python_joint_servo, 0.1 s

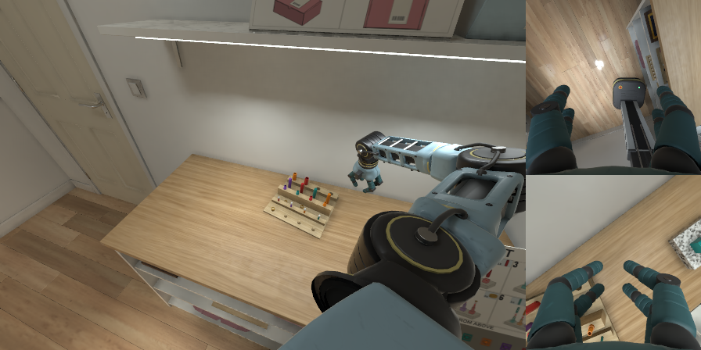R joints 87 108 -110 80 -106 62 -10, 226 -745 134, -6 -33 -94, -98 18 0, 26, tips 19 -21 130, 19 21 131, -19 21 131, -19 -21 131. L joints 116 43 -101 86 -72 98 -47, 509 214 386, 0 0 -100, 0 -100 0, 112, tips 19 66 131, 19 -66 131, -19 -66 131, -19 66 131. Torso joints 776. Base. Head -46 41. Camera 111 -62 684, 52 -54 -66, -72 -70 0
right.servo_j([1.514, 1.891, -1.923, 1.389, -1.845, 1.085, -0.180])
right.gripper.move(0.026)
right.move_thumb(0.019, -0.021, 0.130)
right.move_index(0.019, 0.021, 0.131)
right.move_middle(-0.019, 0.021, 0.131)
right.move_ring(-0.019, -0.021, 0.131)
left.servo_j([2.023, 0.744, -1.760, 1.508, -1.249, 1.713, -0.815])
left.gripper.move(0.112)
left.move_thumb(0.019, 0.066, 0.131)
left.move_index(0.019, -0.066, 0.131)
left.move_middle(-0.019, -0.066, 0.131)
left.move_ring(-0.019, 0.066, 0.131)
torso.move(0.776)
base.move(0.000, 0.000, 0.000)
head.move(-0.799, 0.721)

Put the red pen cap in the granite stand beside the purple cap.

right.servo_j([1.496, 1.849, -1.916, 1.428, -1.822, 0.981, -0.468])
right.gripper.move(0.027)
right.move_thumb(0.019, -0.022, 0.130)
left.servo_j([2.022, 0.742, -1.760, 1.505, -1.249, 1.712, -0.817])
head.move(-0.797, 0.721)
